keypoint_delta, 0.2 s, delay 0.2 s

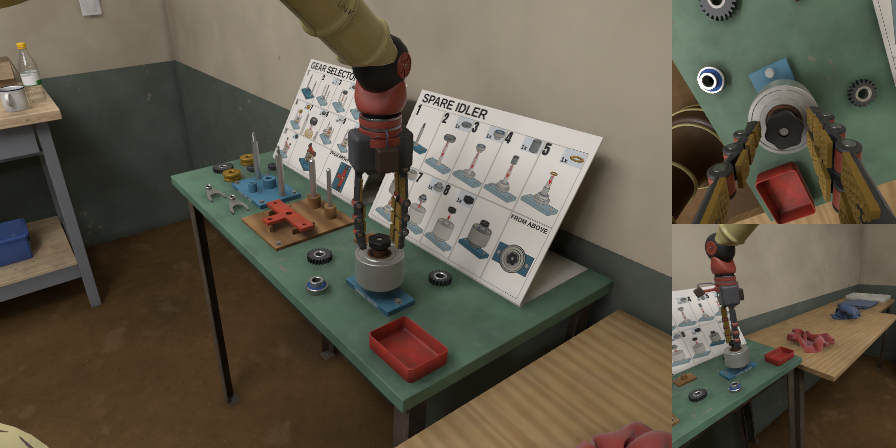R 58 427 768, 0 100 -1, 98 0 21, 47. Camera 548, -2 47 88, 100 3 0

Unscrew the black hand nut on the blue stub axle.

R499500500514500512489499488
